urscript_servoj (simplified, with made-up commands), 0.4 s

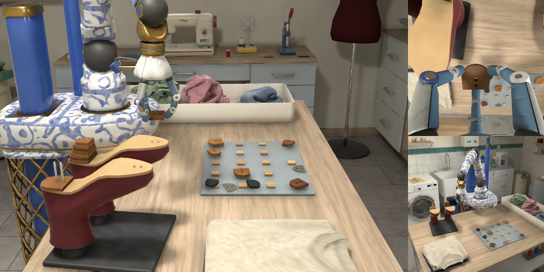R joints 78 13 24 113 -8 57 -114, 259 -326 266, -5 1 -100, 44 90 -1, 50, tips 0 -33 146, 28 16 146, -29 17 146. Torso joints 592. Base. Camera 424 -1460 637, -3 93 -36, 100 3 -2
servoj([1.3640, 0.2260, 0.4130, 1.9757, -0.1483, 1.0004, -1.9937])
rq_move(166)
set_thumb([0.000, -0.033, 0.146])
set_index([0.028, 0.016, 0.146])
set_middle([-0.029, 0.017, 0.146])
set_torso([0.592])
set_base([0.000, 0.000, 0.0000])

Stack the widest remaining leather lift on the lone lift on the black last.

servoj([1.4648, 0.3837, 0.3027, 1.7136, -0.1810, 1.0997, -2.1074])
rq_move(192)
set_thumb([0.000, -0.021, 0.142])
set_index([0.012, 0.007, 0.141])
set_middle([-0.013, 0.008, 0.140])
